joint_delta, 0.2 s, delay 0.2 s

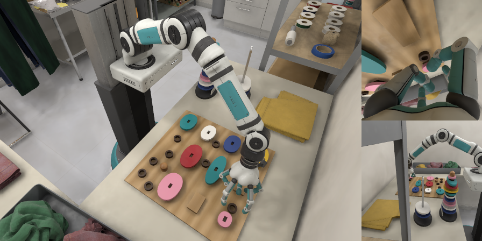R joints 14 56 73 -30 44 85, 715 -256 60, 8 -38 -92, 19 -90 39, 85, tips 0 28 100, 26 -8 108, 37 51 150, -36 49 150, -26 -8 108. Torso joints 690. Base. Camera 719 -626 842, -37 54 -76, 83 56 0

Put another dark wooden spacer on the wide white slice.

R500528490490485514490t500500500i499500501m496494498r504494497l501501500
